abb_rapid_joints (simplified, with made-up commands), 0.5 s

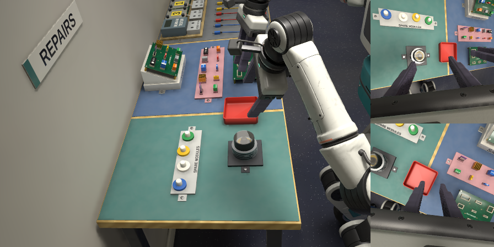R joints 86 42 -63 112 -98 104 56, 474 -168 165, 29 6 -96, 18 -98 -1, 38. L joints 79 35 -44 106 -91 100 -110, 472 87 233, 23 -45 -86, -2 -89 46, 82. Torso joints 321. Camera 543 769 773, 11 -74 -66, -99 -1 -16
T_ROB_R: MoveAbsJ [86.4,42.2,-63.1,112.2,-97.8,104.2,55.9], v10, fine, tool0;
T_ROB_R: g_MoveTo 38.0;
T_ROB_L: MoveAbsJ [79.2,34.8,-43.9,106.4,-90.9,100.3,-110.3], v10, fine, tool0;
T_ROB_L: g_MoveTo 81.8;
Set_torso [321.0];

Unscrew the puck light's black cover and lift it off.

T_ROB_R: MoveAbsJ [87.4,42.2,-64.6,112.3,-98.0,104.0,56.9], v20, fine, tool0;
T_ROB_L: MoveAbsJ [89.2,21.5,-73.0,86.8,-91.4,101.8,-148.5], v300, fine, tool0;
